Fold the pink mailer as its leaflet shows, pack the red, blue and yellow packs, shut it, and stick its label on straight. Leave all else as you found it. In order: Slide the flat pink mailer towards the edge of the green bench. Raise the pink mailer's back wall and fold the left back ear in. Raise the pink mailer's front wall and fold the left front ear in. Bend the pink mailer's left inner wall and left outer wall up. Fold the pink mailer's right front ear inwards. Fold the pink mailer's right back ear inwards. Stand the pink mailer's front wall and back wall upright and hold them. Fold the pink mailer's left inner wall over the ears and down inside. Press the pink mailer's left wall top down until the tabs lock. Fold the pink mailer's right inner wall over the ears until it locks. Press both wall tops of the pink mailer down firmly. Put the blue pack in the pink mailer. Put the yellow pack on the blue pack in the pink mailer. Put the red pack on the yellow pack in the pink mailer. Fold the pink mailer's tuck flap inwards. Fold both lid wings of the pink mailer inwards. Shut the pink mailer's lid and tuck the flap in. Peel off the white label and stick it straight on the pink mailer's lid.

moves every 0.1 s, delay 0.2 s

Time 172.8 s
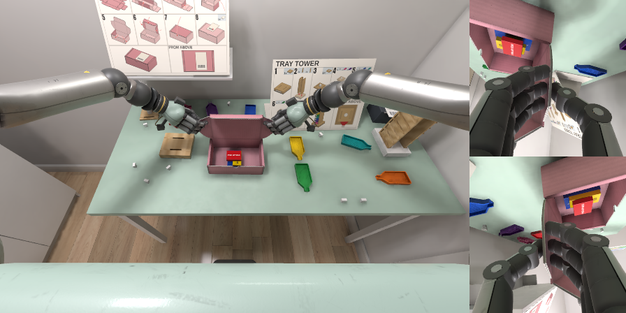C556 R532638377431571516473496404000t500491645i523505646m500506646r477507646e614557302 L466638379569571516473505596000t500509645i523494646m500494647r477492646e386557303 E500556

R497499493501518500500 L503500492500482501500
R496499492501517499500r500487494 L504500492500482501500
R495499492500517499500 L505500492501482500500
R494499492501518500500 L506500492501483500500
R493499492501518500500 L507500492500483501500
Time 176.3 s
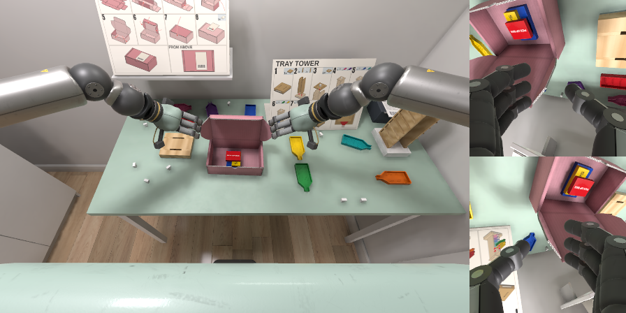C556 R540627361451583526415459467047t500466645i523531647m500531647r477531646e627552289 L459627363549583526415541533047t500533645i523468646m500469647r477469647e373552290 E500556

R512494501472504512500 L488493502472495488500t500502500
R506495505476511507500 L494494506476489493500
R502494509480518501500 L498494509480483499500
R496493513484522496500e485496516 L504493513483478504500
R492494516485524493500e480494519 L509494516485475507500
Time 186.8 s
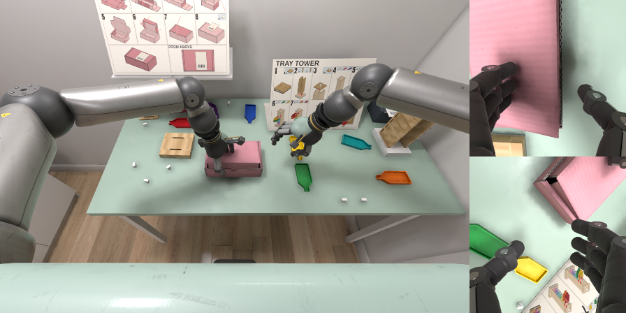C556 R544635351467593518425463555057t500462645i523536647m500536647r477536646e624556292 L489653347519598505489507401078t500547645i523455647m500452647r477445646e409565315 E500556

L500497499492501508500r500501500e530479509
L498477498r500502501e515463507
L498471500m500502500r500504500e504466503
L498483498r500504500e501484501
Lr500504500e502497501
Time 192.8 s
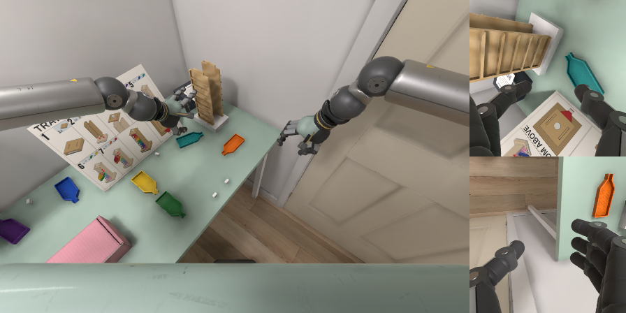C556 R548633350471594518421466551056t500462645i523536647m500536647r477536646e625554290 L450635386528573563482568429050t500540645i523400632m500473647r477398629e376553294 E500556

L479501524514502496500t500495500m500502500
L481502524514502496500t500495499i500498498m500510498r500502502
L486503525513502497500t500498500i500497497m500500499r500499500
L490504526511502497500t500495500m500498500e510514509
L496506527507501498500m500495501
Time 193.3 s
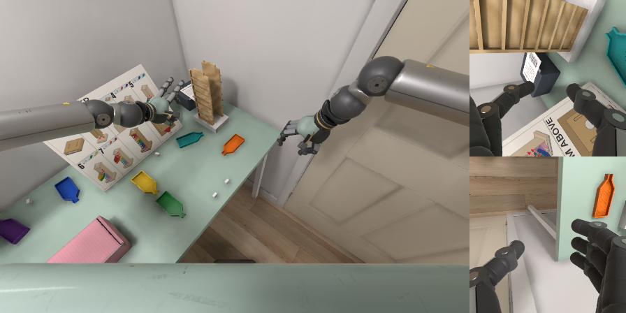C556 R548633350471594518421466551056t500462645i523536647m500536647r477536646e626554290 L439636400535553577484584449034t500531645i523401632m500480646r477398630e374561290 E500556

L502509528504500499500t500496500
L507510529
L509511530
L510511529
L511511526e532512521
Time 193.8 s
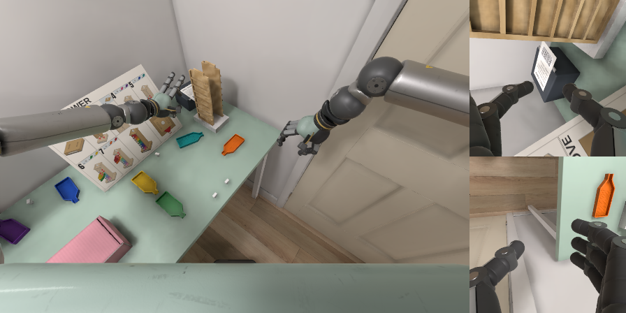C556 R548633350471594518421466551056t500462645i523536647m500536647r477536646e625554290 L440641417537547580486588455035t500527645i523401632m500475647r477399630e384569299 E500556

L508506515e523507515
L503500504
hold
hold
hold
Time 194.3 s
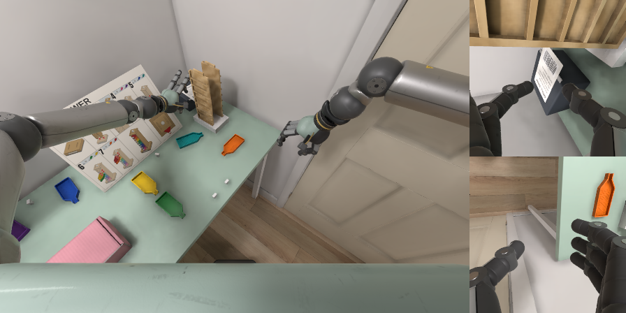C556 R547633349471594518421466551056t500462645i523536647m500536647r477536646e625554290 L443645424536547580486588455034t500527645i523401632m500475647r477399630e392572304 E500556

L502504503t500498500m500502500r500499499
L504510506501500499500
L506512507t500493498i500498498m500510497r500500499
L506511507501500499500t500498500i500497497m500501500r500498498
L506509508t500497499m500503499r500498498
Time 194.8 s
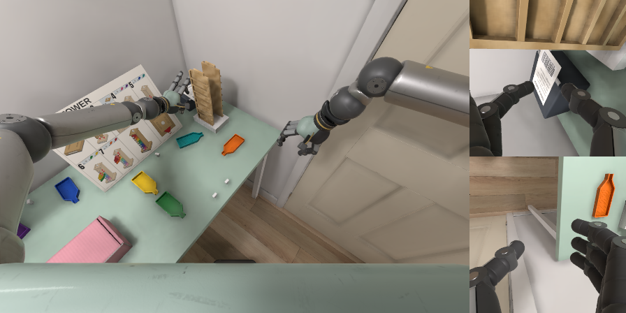C556 R548633350471594518421466551056t500462645i523536647m500536647r477536646e625554290 L444649427537546581486589456030t500525645i523401632m500478646r477400631e397575306 E500556

L507510507500500499500t500493498i500498498m500510497r500499499
L508509508t500499500i500496496m500501500r500497497
L508509507t500496499i500497498m500506499r500499499
L508507508t500503501i500493494m500494502r500496496
L509506508i500496496m500495502
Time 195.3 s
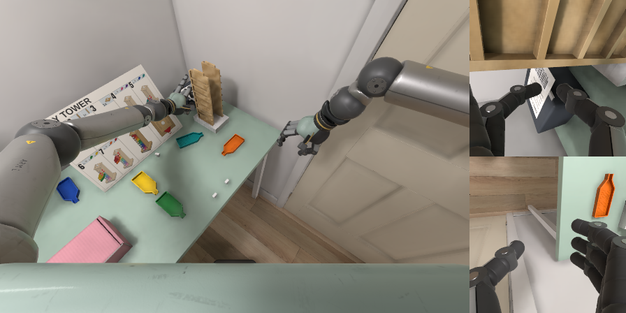C556 R547633349471594518421466551056t500462645i523536647m500536647r477536646e625554290 L448654432538545581487589456018t500520644i523402633m500484645r477401633e407582309 E500556

L506503504i500497497r500496496
hold
hold
hold
Lr500496496
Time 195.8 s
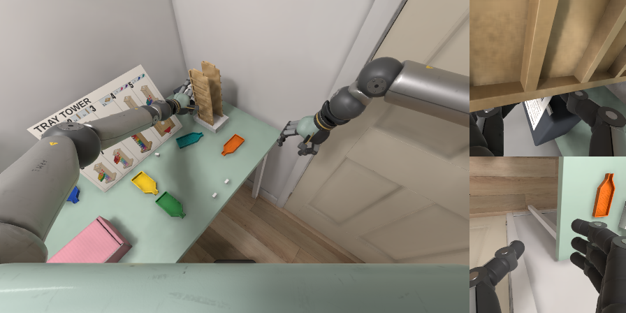C556 R547633349471594518421466551056t500462645i523536647m500536647r477536646e625554290 L451657434537545581487589456025t500522644i523397629m500480647r477402633e413584310 E500556

hold
Lt500498501m500504500r500495496
Lt500496501m500505500
Lm500505500
Lt500495500m500505500
Lt500494500m500505500
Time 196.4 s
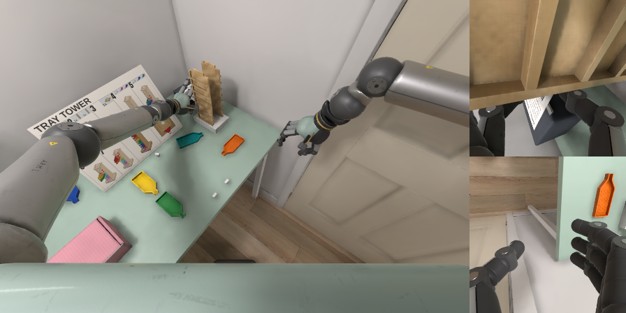C556 R547633349471594518421466551056t500462645i523536647m500536647r477536646e625554290 L451657434537545581487589456020t500521645i523397629m500483647r477400631e413584310 E500556

Lt500494500m500505500
Lt500494500m500506500
Lt500494500m500506500
Lt500494500m500506500
Lt500494500m500505500
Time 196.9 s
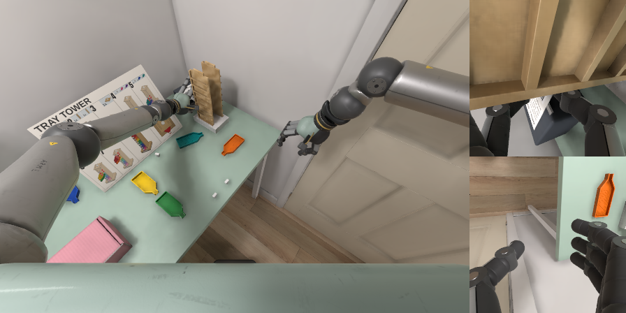C556 R547633349471594518421466551056t500462645i523536647m500536647r477536646e625554290 L451656434537545581487589456005t500513645i523397629m500491647r477398630e413584310 E500556

Lt500498499m500502499
Lt500491495i500503503m500515492r500501500
Lt500483491i500506505m500527484r500503503
Lt500478487m500534477r500506505
Li500506505r500507505
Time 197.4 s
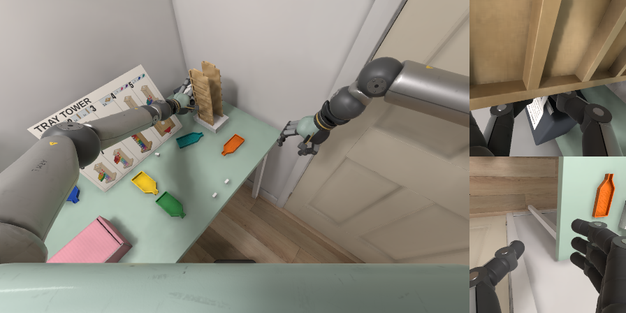C556 R547633350471594518421466551056t500462645i523536647m500536647r477536646e625554290 L451656434537545581487589456000t500508644i523399631m500493646r477401632e413584310 E500556

L499496498i500506505r500507505
L498490498i500507505r500507505
L497485498i500507505r500507504
L497483497i500506504r500507504
L497483497501500500500i500506504r500505503
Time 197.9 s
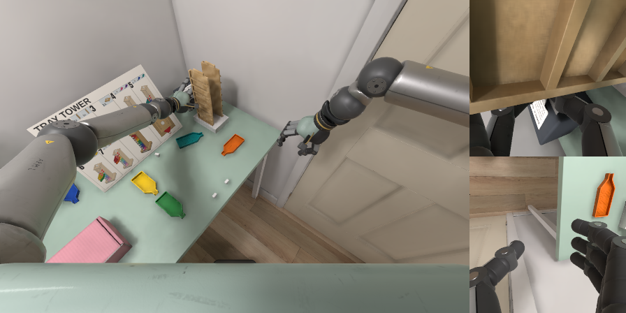C556 R547634349471594518421466551056t500462645i523536647m500536647r477536646e625554290 L450653435537545581487589456000t500506643i523409639m500495646r477410639e410582310 E500556

L498482498502500499500r500506503
L497484498502500499500e494491501
L497483498502500499500
L496477497504501498500r500504502
L494467493507502496500
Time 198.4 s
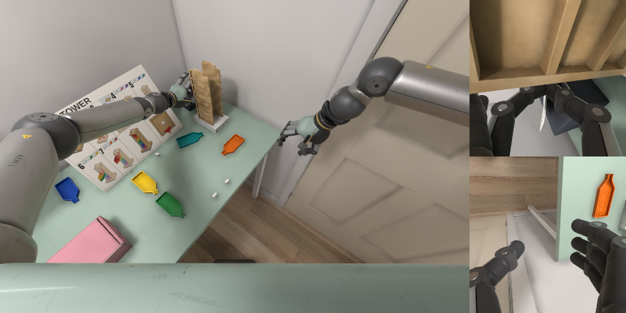C556 R547633349471594518421466551056t500462645i523536647m500536647r477536646e625554290 L449644434538543582488590458000t500506643i523415642m500495646r477419644e404576310 E500556

L489460488509502495500
L486460483510502495500
L486462480511501495500e472492483
L485466476511501494500e473494481
L488475480509501496500
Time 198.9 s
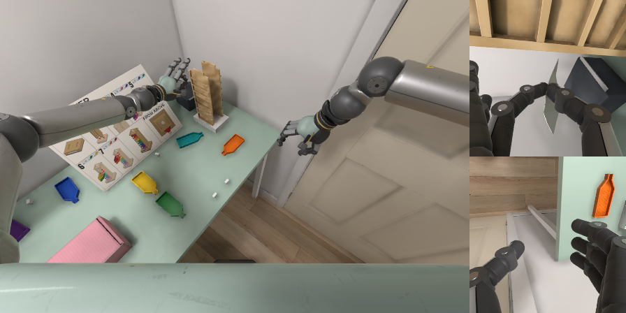C556 R548633349471594518421466550056t500462645i523536647m500536647r477536646e626554290 L444625428543526587495596474000t500506643i523415642m500495646r477421645e388570302 E500556

L494488489504500498500
hold
hold
hold
hold
